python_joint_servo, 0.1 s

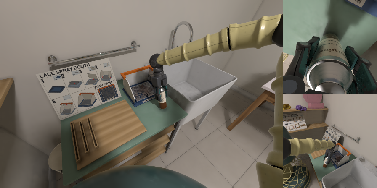R joints 123 23 48 103 -56 -78 18, 666 -90 94, -25 -22 -94, 66 -75 0, 50. Torso joints 526. Base. Camera 133 6 600, 73 5 -68, 7 -100 0
arm.servo_j([2.145, 0.396, 0.846, 1.801, -0.972, -1.362, 0.315])
arm.gripper.move(0.050)
torso.move(0.526)
base.move(0.000, 0.000, 0.000)

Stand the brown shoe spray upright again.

arm.servo_j([2.160, 0.414, 0.857, 1.819, -0.977, -1.363, 0.270])
arm.gripper.move(0.041)
